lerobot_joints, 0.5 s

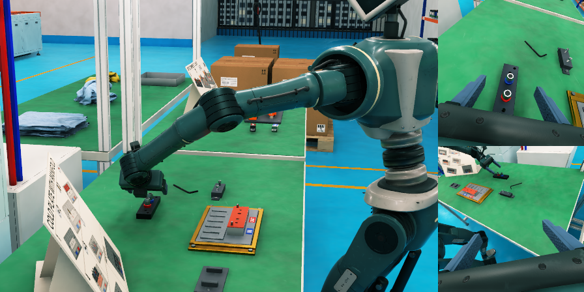R joints -16 65 30 121 -64 75 -49, 365 -287 270, 29 77 -57, 94 -35 0, 110. L joints 77 62 -118 60 -2 49 -111, 544 391 69, 45 -69 -57, -83 -55 0, 88. Torso joints 430. Base. Camera -585 1526 626, 59 -76 -26, -79 -61 2
{"right_j1.pos": -16.5, "right_j2.pos": 64.8, "right_j3.pos": 30.0, "right_j4.pos": 120.9, "right_j5.pos": -64.0, "right_j6.pos": 74.9, "right_j7.pos": -49.0, "right_grip.pos": 100, "left_j1.pos": 77.5, "left_j2.pos": 61.6, "left_j3.pos": -117.7, "left_j4.pos": 60.3, "left_j5.pos": -1.7, "left_j6.pos": 49.2, "left_j7.pos": -110.8, "left_grip.pos": 80, "t1.pos": 430.4, "forward.pos": 0.0, "left.pos": 0.0, "turn_left.pos": 0.0}

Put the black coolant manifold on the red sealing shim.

{"right_j1.pos": -16.5, "right_j2.pos": 64.8, "right_j3.pos": 30.0, "right_j4.pos": 120.9, "right_j5.pos": -64.0, "right_j6.pos": 74.9, "right_j7.pos": -49.0, "right_grip.pos": 100, "left_j1.pos": 70.9, "left_j2.pos": 56.2, "left_j3.pos": -114.6, "left_j4.pos": 53.0, "left_j5.pos": 1.6, "left_j6.pos": 50.7, "left_j7.pos": -114.5, "left_grip.pos": 64, "t1.pos": 430.4, "forward.pos": -0.1, "left.pos": -0.3, "turn_left.pos": 0.0}
